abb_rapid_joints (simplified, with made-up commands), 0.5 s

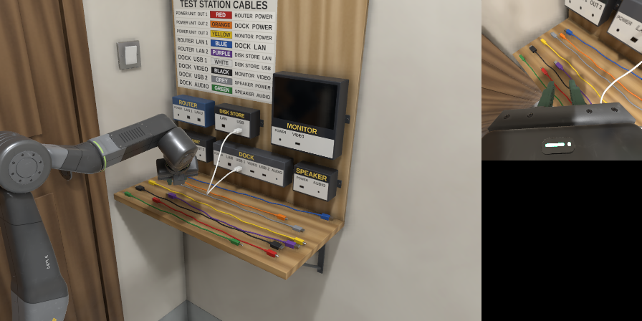R joints 0 11 76 38 67 -60, 552 77 913, 43 56 -70, 80 -60 1, 29. Torso joints 125. Base. Camera -201 -777 1426, 72 58 -37, 63 -78 0
MoveAbsJ [-0.4,10.5,75.8,37.6,66.9,-59.9], v10, fine, tool0;
g_MoveTo 28.7;
Set_torso [124.6];
Set_base [0.0,0.0,0.0];

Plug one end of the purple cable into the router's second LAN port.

MoveAbsJ [-2.5,22.2,73.1,44.3,69.3,-77.7], v200, fine, tool0;
Set_base [0.1,0.0,0.0];
